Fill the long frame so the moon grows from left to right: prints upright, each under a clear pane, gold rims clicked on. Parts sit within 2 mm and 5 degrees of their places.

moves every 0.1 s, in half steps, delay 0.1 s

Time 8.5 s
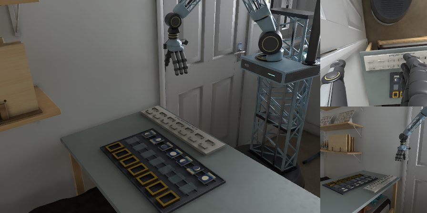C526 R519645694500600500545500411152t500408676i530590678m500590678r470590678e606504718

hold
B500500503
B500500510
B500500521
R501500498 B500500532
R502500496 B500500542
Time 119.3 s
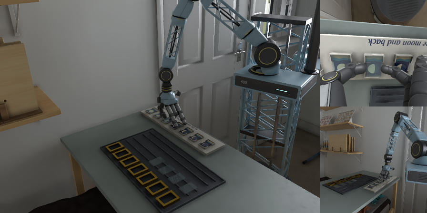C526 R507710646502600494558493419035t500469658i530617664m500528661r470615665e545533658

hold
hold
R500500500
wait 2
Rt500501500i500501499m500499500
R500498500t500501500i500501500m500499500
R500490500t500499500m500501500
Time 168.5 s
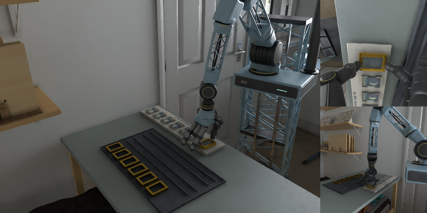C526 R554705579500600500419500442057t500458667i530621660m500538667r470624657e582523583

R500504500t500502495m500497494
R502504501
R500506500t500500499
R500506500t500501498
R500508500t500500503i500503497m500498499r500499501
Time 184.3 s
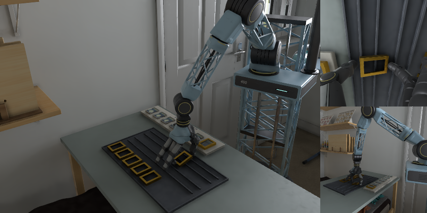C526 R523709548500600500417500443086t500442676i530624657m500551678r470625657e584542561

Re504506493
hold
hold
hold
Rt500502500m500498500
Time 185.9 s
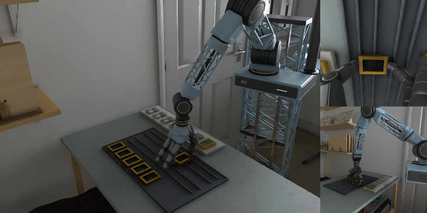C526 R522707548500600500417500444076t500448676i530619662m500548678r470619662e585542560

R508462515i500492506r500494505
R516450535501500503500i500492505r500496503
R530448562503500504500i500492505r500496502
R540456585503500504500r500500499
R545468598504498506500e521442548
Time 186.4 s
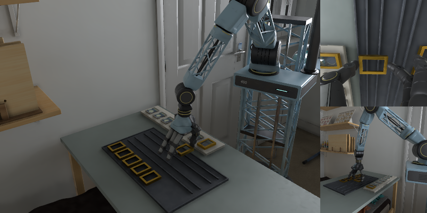C526 R527696557498600501418499443076t500448676i530607670m500548678r470609669e591529569

R548480605504498506500e513450549
R550494605504498506500e501458552
R548504605504498504500e488468556
R544512596504500504500e475476555
R539516580504500504500
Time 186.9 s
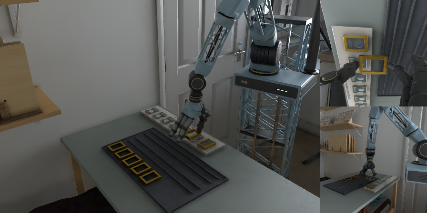C526 R539693585492600503419495442076t500448676i530606670m500548678r470608670e589518584

R526522555
R516526535
R508524515
R503518504500500500500
R500510500
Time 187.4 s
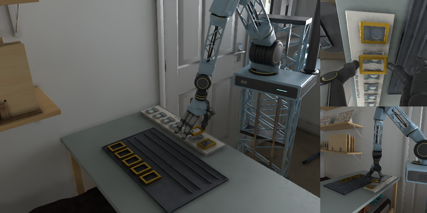C526 R544699595490599504419494442076t500448676i530606670m500548678r470608670e581518591

hold
R500500500
hold
hold
hold
R502508496504502502500
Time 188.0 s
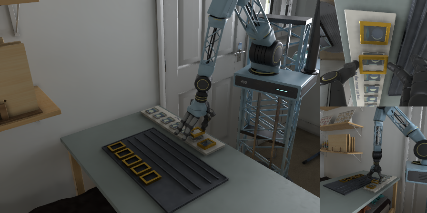C526 R544700595490599504419494442076t500448676i530606670m500548678r470608670e579519592

R505518494504504504500
R505518494
R503514499502502501500
R500510500
R501512498
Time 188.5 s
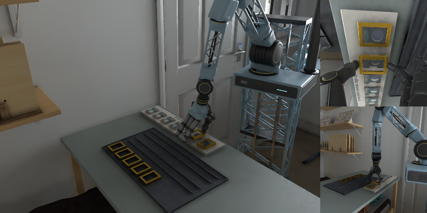C526 R544704595488599507418494444076t500448676i530606670m500548678r470608670e578523587

R497508501
R492504503498500499500
R493502501496500496500
R496504503494500490500
R496508503493500487500
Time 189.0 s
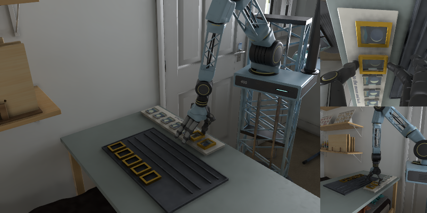C526 R543705595490599505417495444076t500448676i530606670m500547678r470608670e574524591

R499510502492500489500
R500508500495500493500
R500506500
hold
R502502501
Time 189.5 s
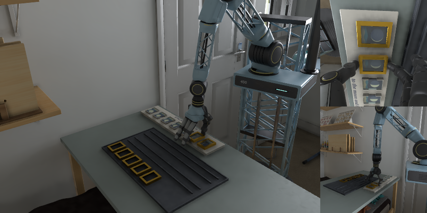C526 R543707595497600501417498444076t500448676i530606670m500548678r470608670e568525595

hold
hold
Rt500504500m500495500r500505497
R500500500t500501500m500498500r500502499
Rt500499500m500501500r500499500
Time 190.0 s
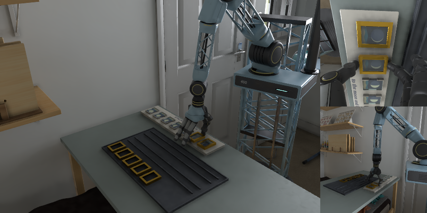C526 R543707595497600501417498444076t500448676i530606670m500548678r470610669e568525596

Rr500498501
Rt500499500m500501500r500498501
Rt500499500m500501500r500501500
Rt500496500m500503500
Rt500496500
Rt500496500r500498501
Rr500499501
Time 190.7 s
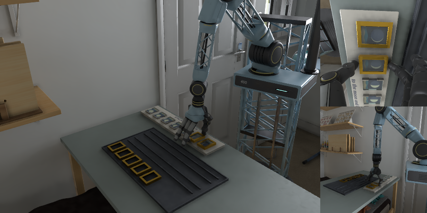C526 R543707595497600501417498444085t500444676i530606670m500552678r470608670e568525596

R500498500t500499500
R500494500t500501500i500501499r500502499
R500488500i500509494m500501500r500508494
R500484500t500502500i500513491r500510493
R500482500i500512492r500511492
Rt500501500i500510493r500509493
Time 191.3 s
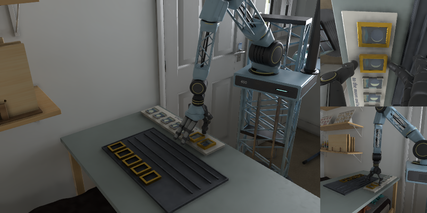C526 R543705595497600501417498444085t500444676i530615664m500552678r470614666e571523595

R500496500i500507495r500506495
Rr500505495
Ri500502498
Rt500502500m500498500r500503497
R496502503499500497500t500505500m500495500
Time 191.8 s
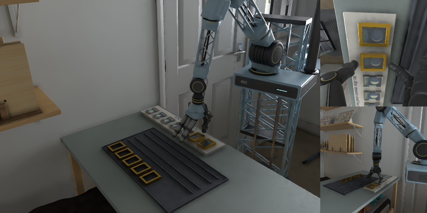C526 R543704595497600501417498444084t500444676i530623659m500552678r470620661e572522595

R494502504498500495500t500508497m500491495
R494504504498500495500t500511492m500489490
R499504502t500512487m500489486
R500504500t500510487m500495492
R500504500t500505493m500496493
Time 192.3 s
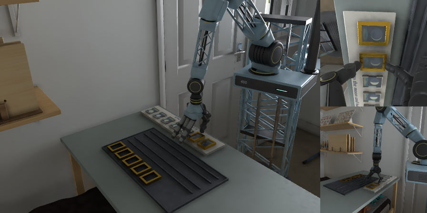C526 R543704595500600500417500444060t500456670i530622659m500539669r470621660e570523596

R500506500
R500506500t500500499
R500504500t500500498
R500506500t500500501m500499499
R500508500t500500504i500499500m500496499r500501499
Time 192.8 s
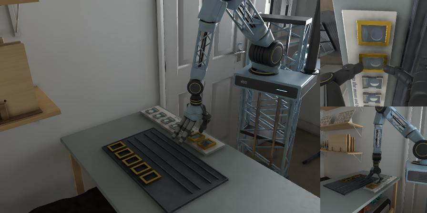C526 R543706595500600500417500444050t500462660i530622659m500535662r470621660e568524596

R500512500t500500499i500503497m500501500r500504496
R500514500t500501498i500505496m500501500r500505496
R500518500i500505496r500505496
R500522500i500504496r500505496
R500528500r500501499
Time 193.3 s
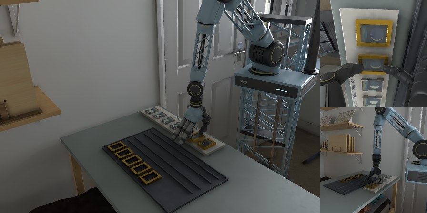C526 R543708595500600500417500444048t500463659i530624658m500534660r470624658e566526597

R500534500t500499501m500502503
R500538500
R500538500m500501504
Rt500500505m500502507
Rt500500506
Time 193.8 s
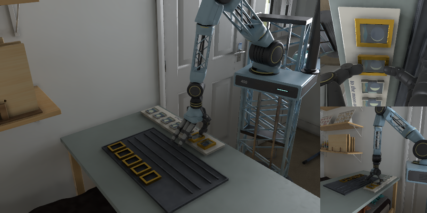C526 R543710595501600500417500444049t500462655i530625657m500535656r470624657e564528597

R500536500t500501507m500503509
R500534500t500500508m500504510
R500516500t500494514m500508516
R498496499t500492516m500510520
R500478500t500489518m500517523e527482491
R501468498t500486513m500519517e539476484
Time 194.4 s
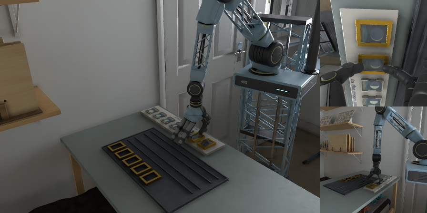C526 R542706595500600500417500444045t500462666i530625657m500530669r470624657e569524596

R489464486t500485507m500529511
R472464466t500489502m500530503
R455468442t500493499m500510497
R441472421m500500495
R430482407m500495496
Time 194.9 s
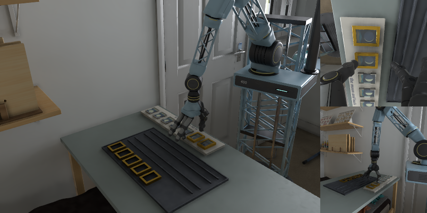C526 R536697587500600500417500444093t500443677i530625657m500559682r470624657e581522586

R427488401
R425496400e510544436
R425500400499498502500e501548440
R425502400e495552446
R425500400
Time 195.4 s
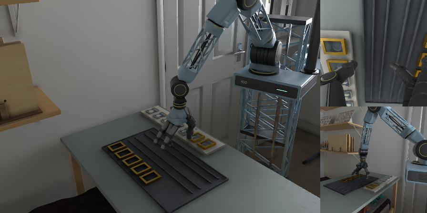C526 R517695560501600501418501443089t500443676i530625657m500555679r470624657e583534569

R424502402
R425502400
R427504401
R427508404499498502500e476570463
R434514413e474572467
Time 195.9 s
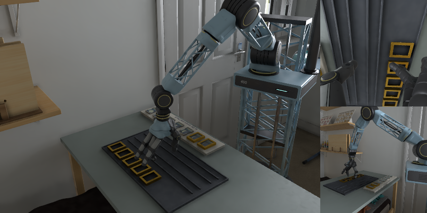C526 R498695534501600501418501443089t500443676i530625657m500555679r470624657e578551558

R444520425e472568475
R461526449e476554486
R475528470e482538491
R488524487e488522496
R496516498e494508499
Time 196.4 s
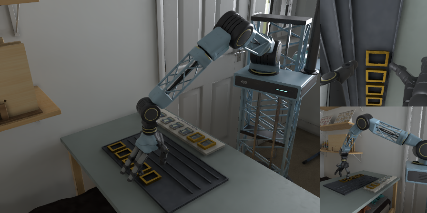C526 R487701519500600501418501442089t500443676i530625657m500555679r470624657e572564554

R501508503497500501500e497502501
hold
R500500500
hold
hold
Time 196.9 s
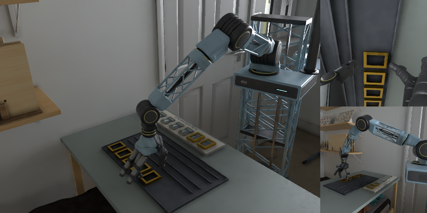C526 R487703519500600500418500442089t500443676i530625657m500555679r470624657e572565554

hold
R496516498
R495532497500498500500
R497534501
R501520503
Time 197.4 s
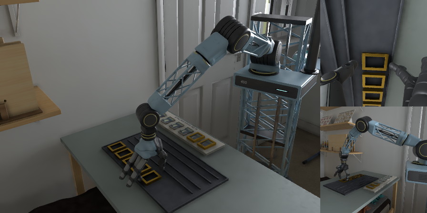C526 R486707519500600500419500442089t500443676i530625657m500555679r470624657e571567553

R507510504
R505506503
R504506502
R501508503
hold
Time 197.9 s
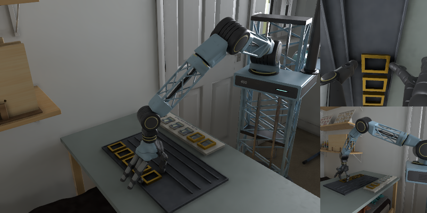C526 R487710519500600500419500442089t500443676i530625657m500555679r470624657e570569553

R500502500
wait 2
Rt500501500m500497500
Rt500503500m500495500
hold
Rm500495500
Rt500504500m500495500
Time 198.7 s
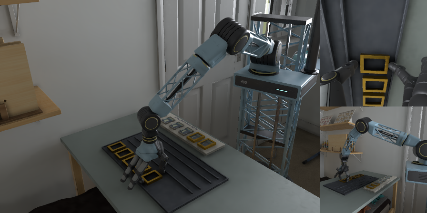C526 R487710519500600500419500442084t500444676i530625657m500552678r470624657e570569553

Rm500495499
Rt500504500m500495498
Rt500500499m500497498
Rt500502499i500498502m500496500r500498501
Rt500504500i500494505m500495501r500495504
